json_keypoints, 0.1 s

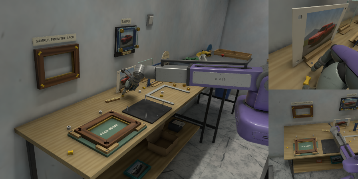R 793 -116 34, 44 11 -89, 17 -98 -4, 17, tips 15 23 122, 15 73 123, 6 36 87, -9 31 78, -18 32 70. Base. Camera 309 1113 578, 30 -88 -37, -94 -35 6
{"arm": {"points": [739.8, -129.8, 140.7, 789.4, -98.4, 34.5, 795.7, -134.3, 33.1], "thumb": [15.3, 22.9, 122.0], "index": [15.1, 72.6, 123.2], "middle": [6.2, 36.2, 87.1], "ring": [-8.6, 31.3, 77.8], "little": [-18.4, 31.8, 70.3]}, "base": [0.0, 0.0, 0.000]}

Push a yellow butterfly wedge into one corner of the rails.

{"arm": {"points": [742.6, -128.5, 136.7, 792.3, -97.2, 30.5, 798.5, -132.8, 29.1], "thumb": [15.2, 23.0, 122.0], "index": [15.0, 72.9, 123.2], "middle": [5.9, 36.2, 87.3], "ring": [-8.8, 31.1, 77.1], "little": [-17.8, 32.1, 70.5]}, "base": [0.1, 0.0, 0.000]}
